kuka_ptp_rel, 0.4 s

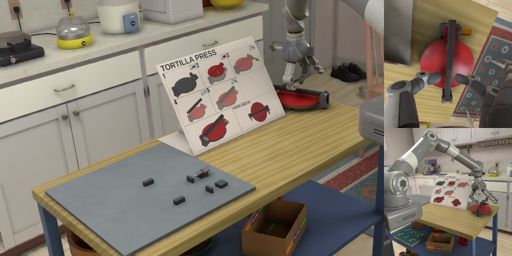R joints -18 51 -42 89 19 61 21, 671 -123 76, 2 -8 -100, 33 -94 8, 29, tips 0 -27 158, 30 124 157, 0 25 160, -30 123 159. Torso joints 744. Camera -687 1150 734, 79 -47 -40, -54 -84 -8

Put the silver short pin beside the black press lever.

PTP_REL {A1 -9.69, A2 -8.64, A3 -2.67, A4 13.57, A5 -0.50, A6 -5.16, A7 4.20}
GRIP(29.0)
